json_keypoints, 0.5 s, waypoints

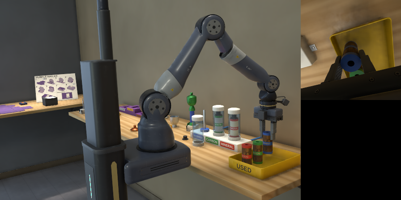R 500 -183 108, 0 0 -100, 1 -100 0, 40. Base. Camera -588 -1045 503, 51 84 -16, 85 -52 -5
{"arm": {"points": [499.9, -183.6, 228.0, 499.9, -153.4, 108.1, 500.6, -213.0, 108.0]}, "base": [0.0, 0.0, 0.000]}

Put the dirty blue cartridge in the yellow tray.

{"arm": {"points": [499.3, -183.4, 199.6, 499.7, -155.9, 79.6, 500.3, -210.6, 79.6]}, "base": [0.1, 0.0, 0.000]}
